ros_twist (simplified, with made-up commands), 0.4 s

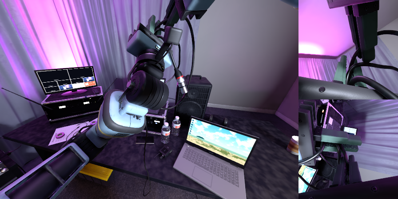R 483 58 757, 76 42 -50, 37 36 86, 6. L 490 98 758, 71 9 70, 58 -64 -51, 9. Head 14 26. Camera 137 23 697, 87 22 -44, 25 -97 0

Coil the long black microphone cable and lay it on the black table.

right_twist: {linear: {x: 0.001, y: -0.001, z: -0.001}, angular: {x: 0.01, y: 0.00, z: -0.01}}
right_gripper: {position: 0.031}
left_twist: {linear: {x: 0.000, y: 0.000, z: 0.000}, angular: {x: 0.00, y: 0.00, z: 0.00}}
left_gripper: {position: 0.000}
head: {pan: 0.00, tilt: 0.00}
